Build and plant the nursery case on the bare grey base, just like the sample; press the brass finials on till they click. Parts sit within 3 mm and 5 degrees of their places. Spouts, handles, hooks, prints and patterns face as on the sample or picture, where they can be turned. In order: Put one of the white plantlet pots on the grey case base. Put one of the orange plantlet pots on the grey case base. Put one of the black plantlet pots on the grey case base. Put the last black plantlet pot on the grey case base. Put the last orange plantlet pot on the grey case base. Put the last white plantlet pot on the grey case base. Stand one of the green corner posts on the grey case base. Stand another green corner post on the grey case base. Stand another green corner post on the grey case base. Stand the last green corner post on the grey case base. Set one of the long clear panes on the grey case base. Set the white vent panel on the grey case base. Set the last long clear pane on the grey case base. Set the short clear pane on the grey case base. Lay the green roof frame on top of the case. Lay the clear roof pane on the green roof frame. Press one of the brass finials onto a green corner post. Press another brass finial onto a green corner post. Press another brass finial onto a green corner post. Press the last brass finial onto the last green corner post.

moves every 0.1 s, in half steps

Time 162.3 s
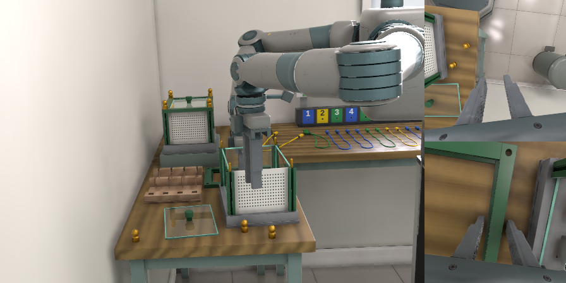C515 R519645667500600500499500400037e538535738 L520600538501600501525501403033e565528466

R502500501500500500463
hold
R502486501
R502462501
R500426502e502448510
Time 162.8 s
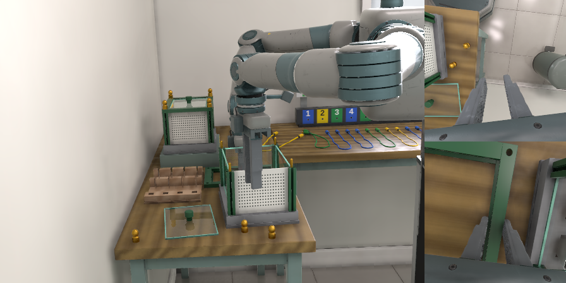C515 R519644667500600499499499400028e538534738 L519600538501600501525501403033e565528466

R502392501e506424509
R502366501e511406512
R504354501e518402516
R502346501e522400515
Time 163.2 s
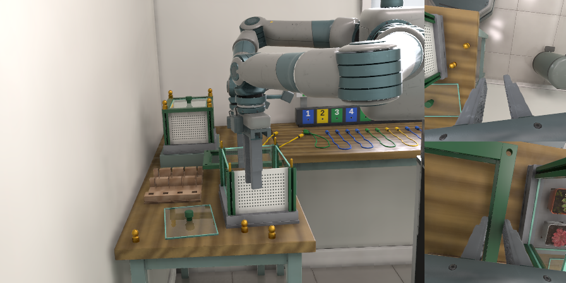C515 R519625667500600499499499400028e540520741 L520600538501600501525501403033e565528466

R502346501e526400514
R501352498500502500500
R502366489500508500500
R499396478502518500500
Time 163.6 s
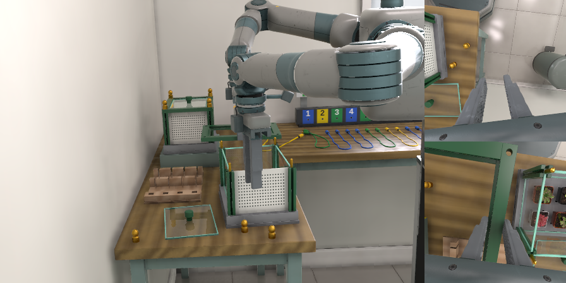C515 R519602666499600499498499400028e544505743 L520600538501600501525501403033e565528466

R493434463500530500500
R489470453501542498500
R486490444500548500500e469484446
R484498442500552500500
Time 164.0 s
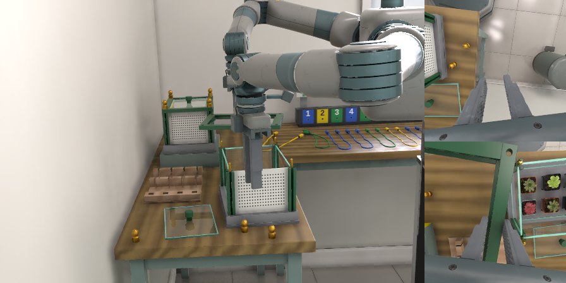C515 R517594659500600500478500402028e541500737 L520600538501600501525501403033e565528466

R486498442500552500500
R488498439500552500500
R487498437500552500500
R485498436500552502500
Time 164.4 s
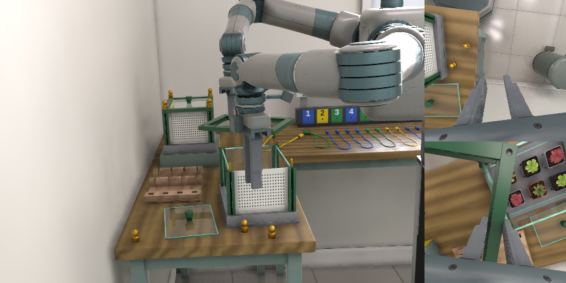C515 R514594649500600500451500413028e537499727 L520600538501600501525501403033e565528466

R485498436500552502500
R485498436500552502500e473492430
R487498435500552500500e475492432
R485498436498552500500e477492431
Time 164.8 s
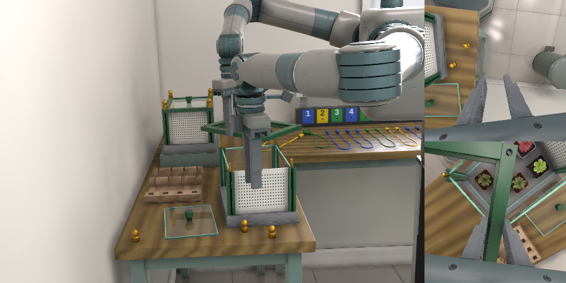C515 R512594639500600500428500430028e532497716 L519600538501600501525501403033e565528466

R485498438498550500500
R486498440500550500500
R486496442500552500500
R486496442500552502500
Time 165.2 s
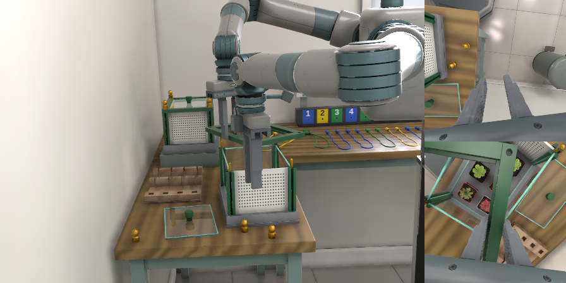C515 R509594629500600500412500453028e529496706 L520600538501600501525501403033e565527466

R488496439500552502500
R488500441500550500500
R486502444500548500500
R489510453498540500500
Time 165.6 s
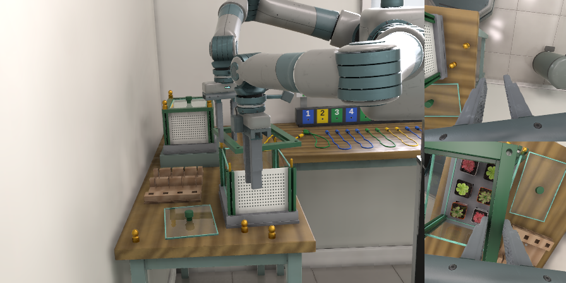C515 R507594619500600501402500480028e528496696 L520600538501600501525501403033e565527466

R494518466498528500500
R497520480498516500500
R500514492
hold
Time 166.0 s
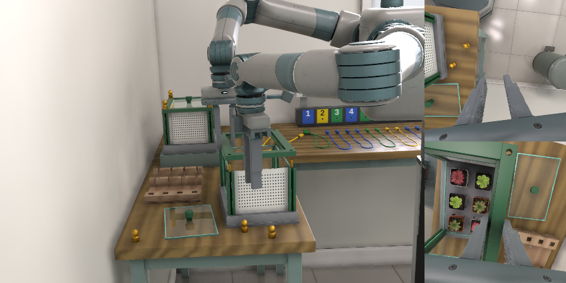C515 R505597615500600500400500493028e526498691 L520600538501600501525501403033e565527466

hold
hold
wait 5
R505504503502500500500
R505510505
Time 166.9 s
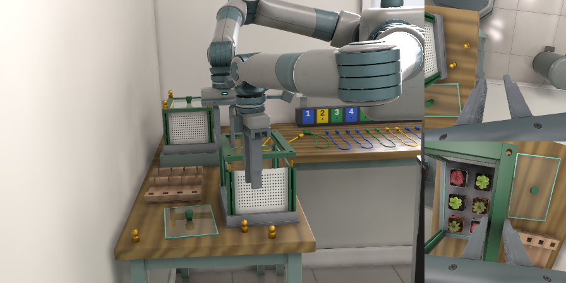C515 R505598614500600500400500493028e526498691 L520600538501600501525501403033e565527466

R505514505
R503516503
R503520503
R503526503500502500500e496514491
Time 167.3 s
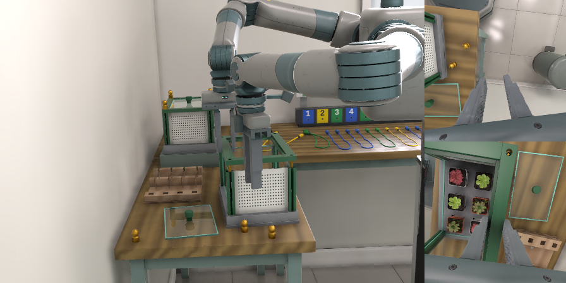C515 R506600615500600501400500493028e526500690 L520600538501600501525501403033e565527466

R503528503
R505526503
R504516501
hold
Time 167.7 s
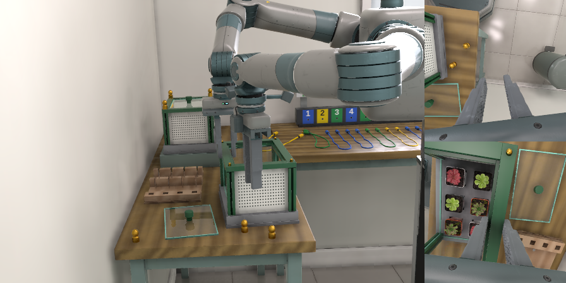C515 R506605615500600501400500493028e525502690 L520600538501600501525501403033e565528466

R502502501
hold
R503500503
hold
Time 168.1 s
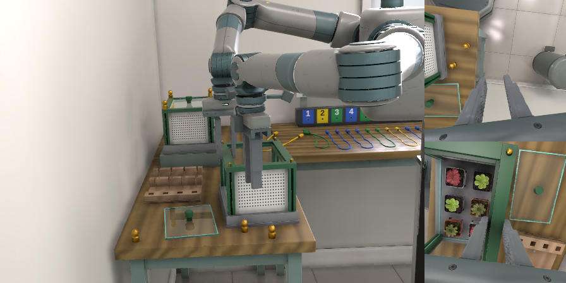C515 R506605615500600500400500493028e525502690 L520600538501600501525501403033e565528466

R503500503502500500512
hold
hold
hold
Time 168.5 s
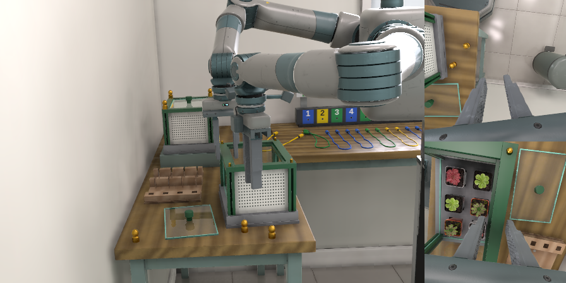C515 R506606615500600501400500493040e525502690 L520600538501600501525501403033e565528466

R502486501
R502462500
R485448487500502500500
R455450468
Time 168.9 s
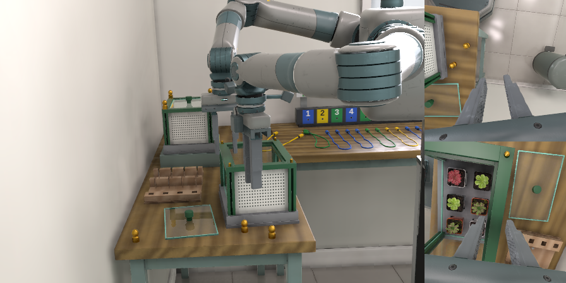C515 R505601614500600501400500494040e526500690 L520600538501600501525501403033e565528466

R426476448500504500500
R409514437500506500500
R409554437
R421586447498506500500
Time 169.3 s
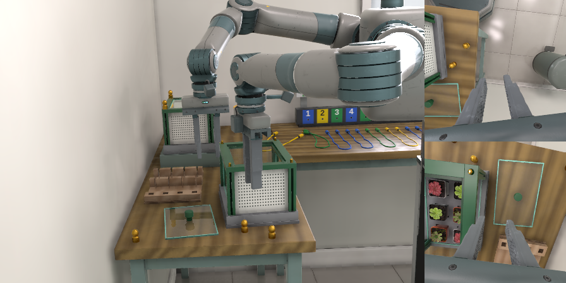C515 R491603604501600501400501497040e524506679 L519600538501600501525501403033e565528466

R434608458
R444620464499504502500
R451622468501504504500
R456618469501504504500
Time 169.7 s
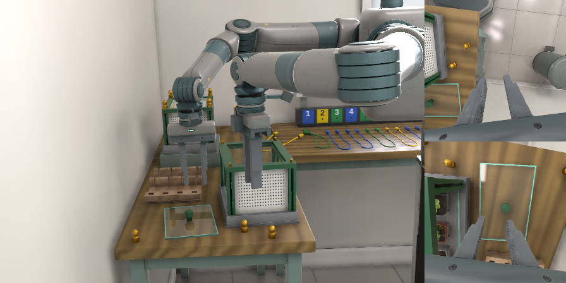C515 R482621598501600501400501499040e522522668 L520600538501600501525501403033e565528466

R465602475
R475582483499504502500
R486556491
hold
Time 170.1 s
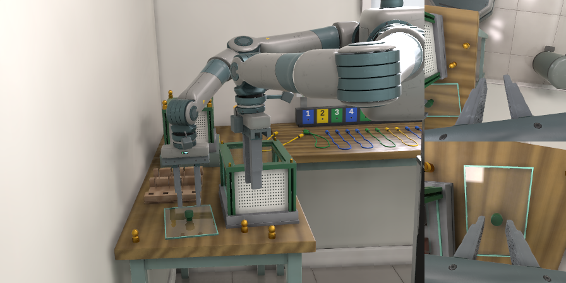C515 R477634595501600501400501501040e524535660 L519600538501600501525501403033e565528466

hold
hold
hold
R502516500
R500532500499498502500
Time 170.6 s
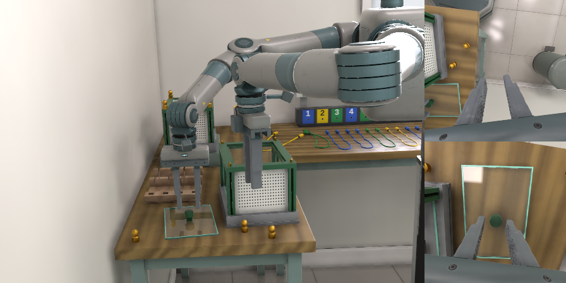C515 R477636595500600501400500501040e524537659 L520600538501600501525501403033e565528466

R502542501
R502538501
R502526501
hold
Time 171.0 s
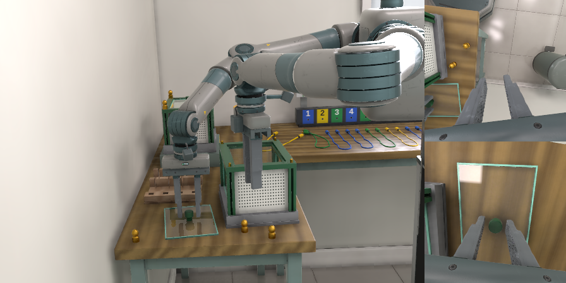C515 R477642595500600500400500500040e525541658 L520600538501600501525501403033e565528466

hold
hold
hold
R503498503500500500460
hold
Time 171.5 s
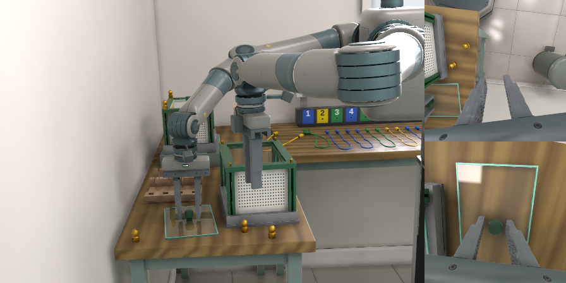C515 R477643595500600500400500500038e525542658 L520600538501600501525501403033e565528466

hold
hold
R502494501
R502476501
R502450501e495466497
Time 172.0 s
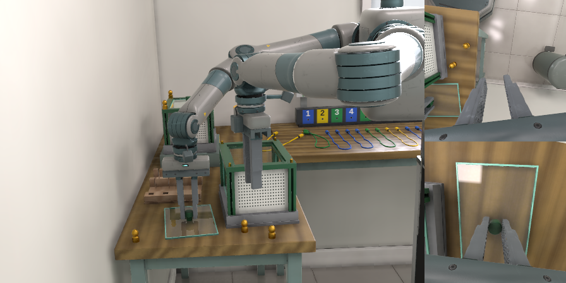C515 R477642595500600500400500500024e525541658 L519600538501600501525501403033e565528466

R502414501
R502386501
R505368503
R505358503
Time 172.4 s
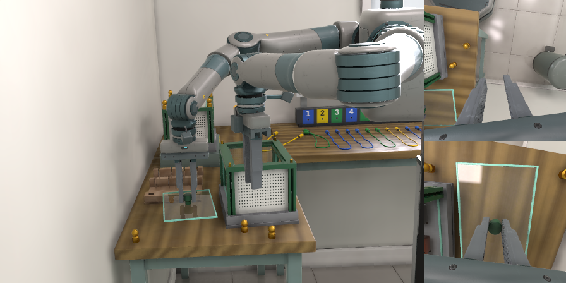C515 R477630595499600500400499500024e523530661 L520600538501600501525501403033e565528466

R503356503
R504354501
R507356502
R516360508
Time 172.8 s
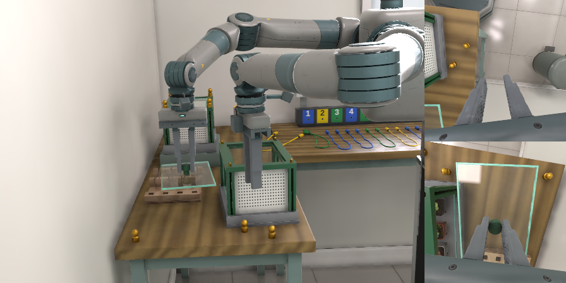C515 R477605595499600500400499500024e524516664 L519600538501600501525501403033e565528466

R546384520500502500500
R580416534500504500500e510414559
R610452546
R626476554500504498500
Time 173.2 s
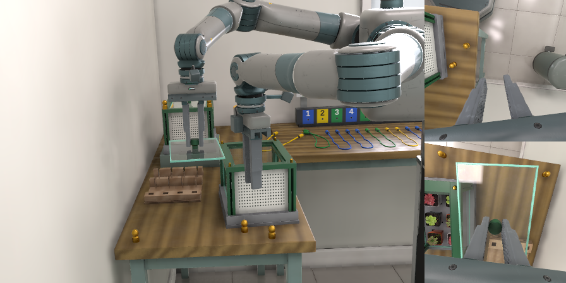C515 R486590599499600500400499502024e525501673 L519600538501600501525501403033e565528466

R633490557
R635496558501504496500
R637498556
R635502556501504498500
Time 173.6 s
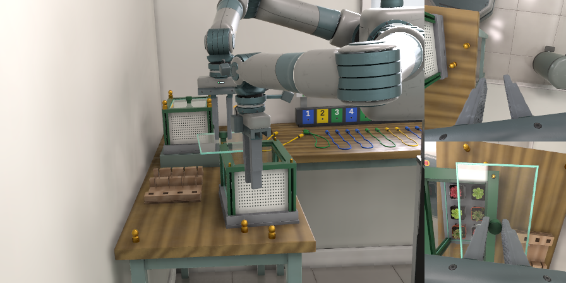C515 R506589607499600500400499503024e528492685 L520600538501600501525501403033e565528466

R626514552500504498500
R610528546e510482533
R578540533
R545544518
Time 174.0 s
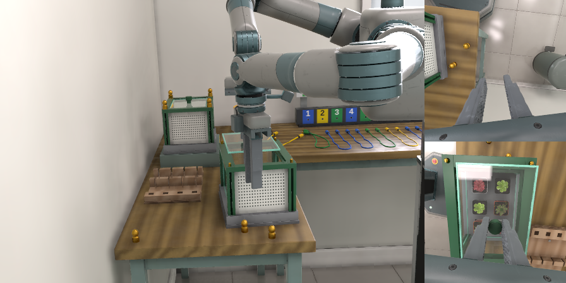C515 R524592615499600500400499505024e530488692 L520600538501600501525501403033e565527466

R521534509
hold
hold
hold
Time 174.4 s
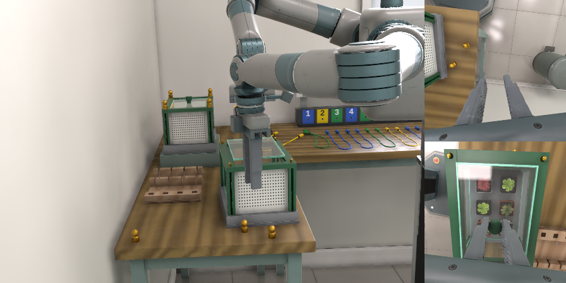C515 R526597616500600500400500505024e529490691 L519600538501600501525501403033e565527466

hold
hold
R502506500
R502514500500500502500
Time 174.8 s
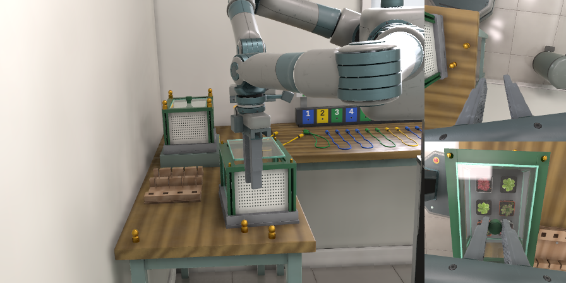C515 R526597616500600500400500505024e529490691 L520600538501600501525501403033e565527466

R504520499
R502518501
R502516501
R502514501
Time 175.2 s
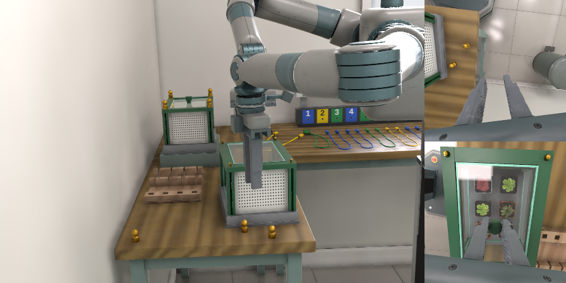C515 R526600616500600500400500505024e528492690 L520600538501600501525501403033e565527466

R502510501
hold
hold
R502502501500500500513
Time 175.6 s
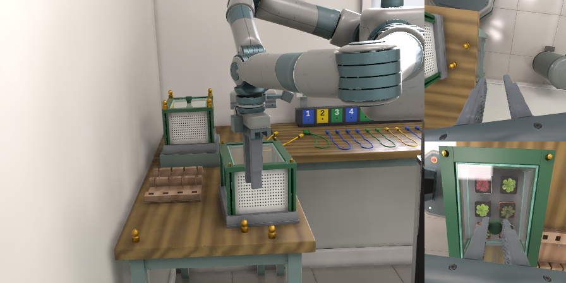C515 R526601615500600500400500505024e528493690 L520600538501600501525501403033e565527466

hold
R502500501
hold
R503494503 L503500503
R502472501 L510512514
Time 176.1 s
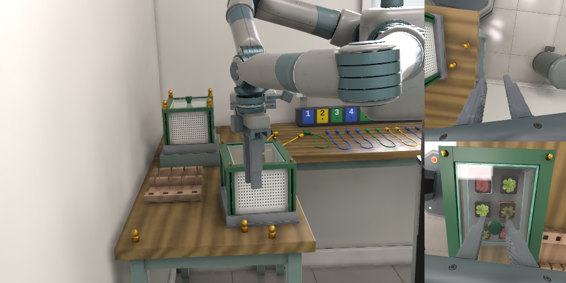C515 R526602615500600500400500505037e528493690 L520600538501600501525501403033e565527466

R504450507 L517528527
R504442534 L525548545
R506450568500498500500e525466568 L532564558499500502500
R507474605 L538578571
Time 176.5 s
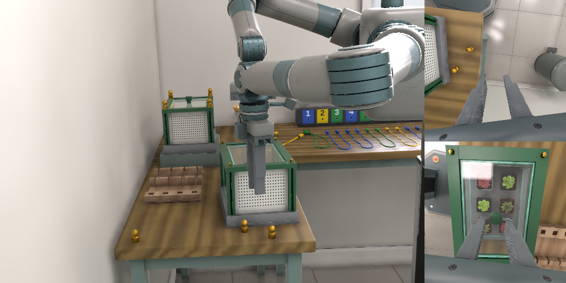C515 R526594619499600500400499505037e530489695 L522607543500600500525500403033e561529468

R506496628 L541584577
R507514640 L542588580
R508522644500498500500e539514627 L543590578500498500500
R510530644e542522624 L540586571
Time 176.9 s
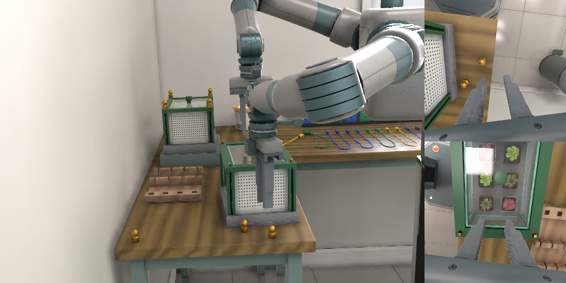C515 R526595640499600500400499504037e535488715 L528621555500600499525500403033e550537475

R509536642e547524620 L534580558
R508546638502498500500 L524566541
R508556636 L516552525e478530522
R507562632 L507532513e487514513
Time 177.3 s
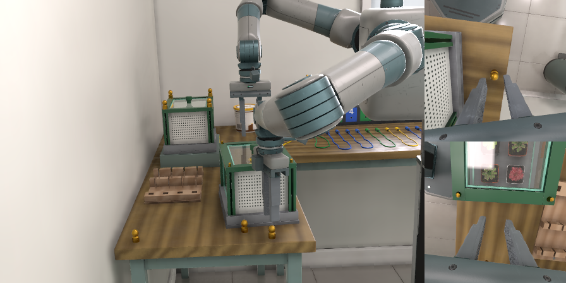C515 R527602662499600500400499503037e543493734 L532633563500600499526499403033e543544482

R509566632500498500500e559580616
R508566630e567588618
R509566632500498500500e578602619
R507568632e583594608
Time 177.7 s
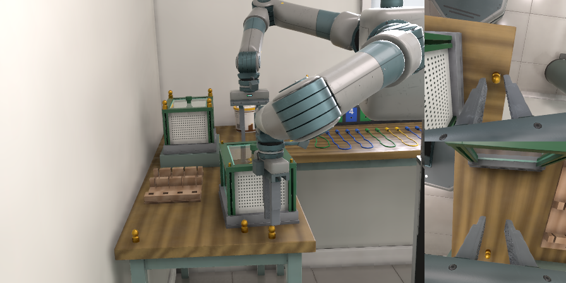C515 R527612682500600499400500502037e553505753 L532635563500600500526500403033e542545483

R507568632502498500500e590598600
R506568630e591582587
R508566628e587568572
R507564622e582558560
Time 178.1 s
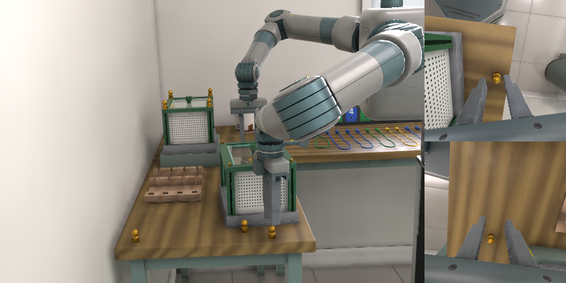C515 R528623703500600499400500501037e568519769 L532635564500600500526500403033e542545483

R506562610e576558550 Le499502502
R506556585
R504546561
R504530532
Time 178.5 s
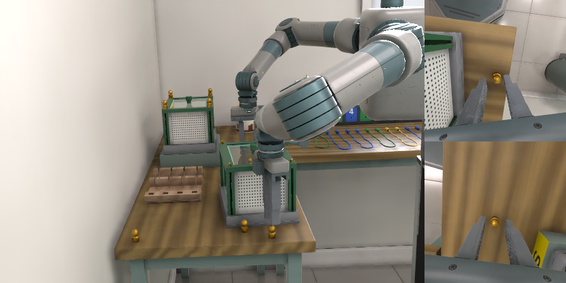C515 R528633718500600500400500501037e578527775 L532635564500600499526500403033e542545483

hold
R501504504500498500500
hold
R502498500
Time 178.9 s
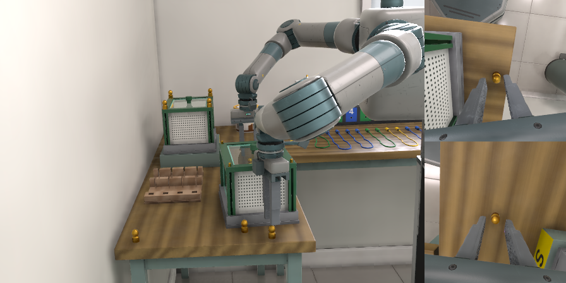C515 R528635720500600500400500500037e579528776 L532635563500600499526500403033e542545483

hold
L501510498
L501532496
L502550493502502501500
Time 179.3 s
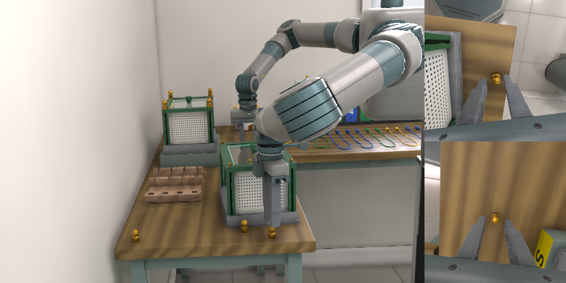C515 R528635720500600500400500500037e579528776 L532637563500600499526499403033e542546483

L503558495
L501548498
L502530500500500500500
hold
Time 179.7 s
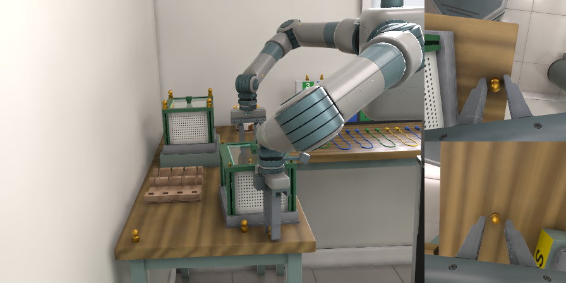C515 R528635720500600500400500500037e579528776 L532645563500600500525500403033e543550483

hold
L502500500
hold
L502498500500500500467
L502498500
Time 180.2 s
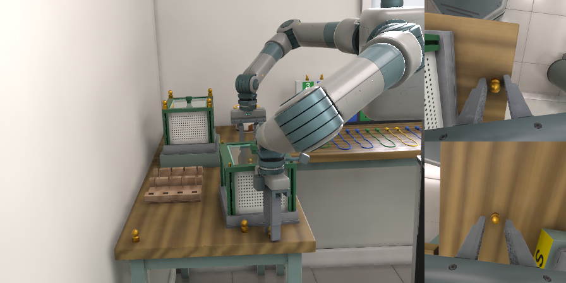C515 R528635720500600500400500500037e579528776 L532645563500600500525500403030e543550483

hold
hold
L502494500
L502474500
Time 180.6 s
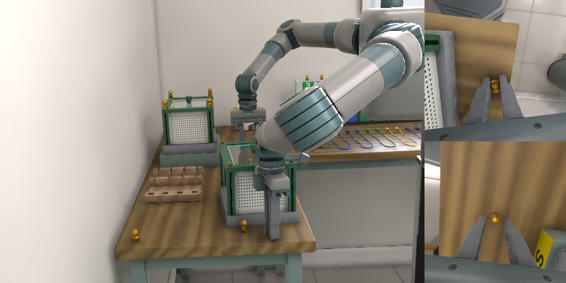C515 R528635720500600500400500500037e579528776 L532645563500600500525500403017e543550483

L502448500
L501414504e494452493
L500386510
L499368521
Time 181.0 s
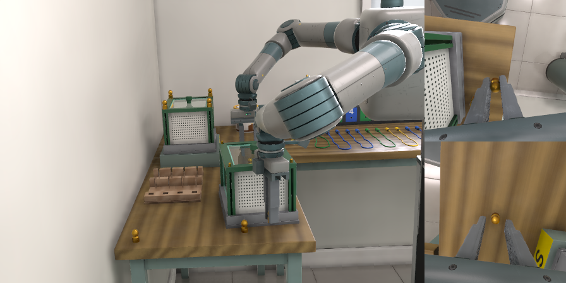C515 R528635720500600500400500500037e579528776 L532631564499600500525501403017e543544482

L499360531
L499358539
L499360546
L497368558
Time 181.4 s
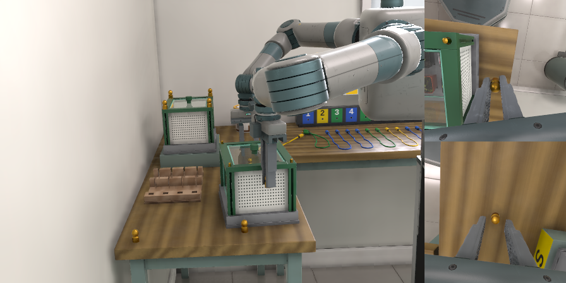C515 R528635720500600500400500500037e579528776 L531609570500600500525501403017e538534485

L497382575e433428572
L498410601e414440605
L499438624e404450632
L502460639
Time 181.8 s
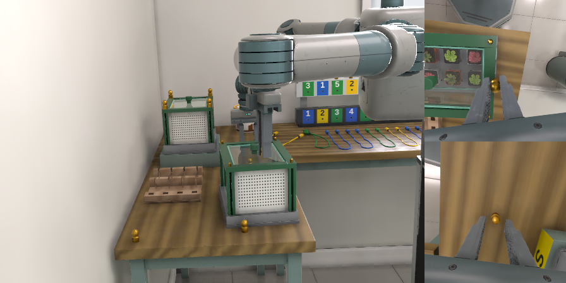C515 R528635720500600500400500500037e579528776 L530595586500600500525500403017e526524499

L508468644
L514474645
L522478645e436478661
L530482643e447484667
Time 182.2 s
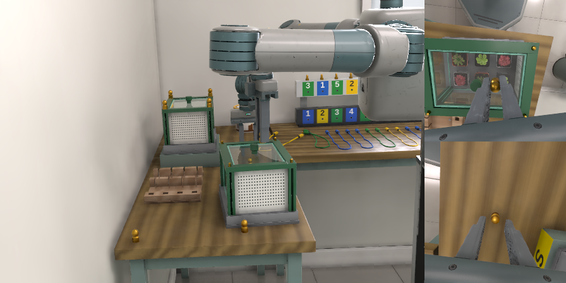C515 R528635720500600500400500500037e579528776 L532591609500600499525499403017e512520524

L536484643e458486666
L544486642e470488668
L548488639
L552492630
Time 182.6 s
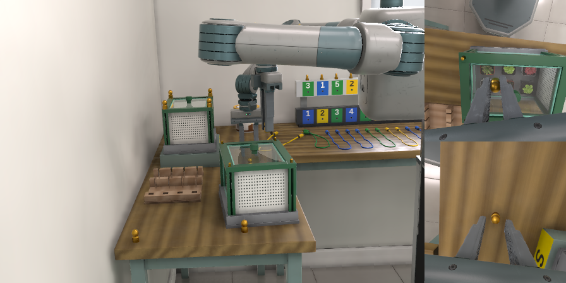C515 R528635720500600500400500500037e579528776 L538589632500600499525499403017e506517551

L549496618
L542504591
L529512563
L519512535
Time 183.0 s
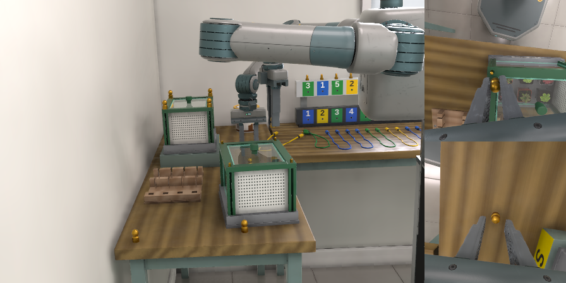C515 R528635720500600500400500500037e579528776 L544590647500600500525500403017e506517571

hold
hold
hold
hold
hold
